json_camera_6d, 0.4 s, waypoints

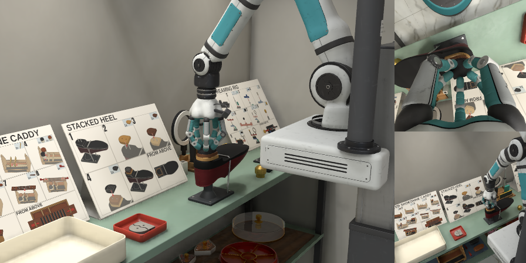R 27 42 1589, -1 97 24, -95 -8 30, 31, tips 0 -23 146, 22 -7 146, 14 18 145, -14 19 146, -23 -7 146. Camera 601, 0 -97 -24
{"arm": {"position": [0.027, 0.042, 1.589], "rotation": [-0.309, 0.229, -0.923, -0.951, -0.084, 0.297], "gripper": 0.031, "thumb": [0.000, -0.023, 0.146], "index": [0.022, -0.007, 0.146], "middle": [0.014, 0.018, 0.145], "ring": [-0.014, 0.019, 0.146], "little": [-0.023, -0.007, 0.146]}}

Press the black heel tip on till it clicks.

{"arm": {"position": [0.028, 0.044, 1.590], "rotation": [-0.309, 0.227, -0.924, -0.951, -0.081, 0.298], "gripper": 0.040, "thumb": [0.000, -0.029, 0.148], "index": [0.027, -0.008, 0.148], "middle": [0.018, 0.024, 0.149], "ring": [-0.017, 0.023, 0.147], "little": [-0.027, -0.008, 0.147]}}
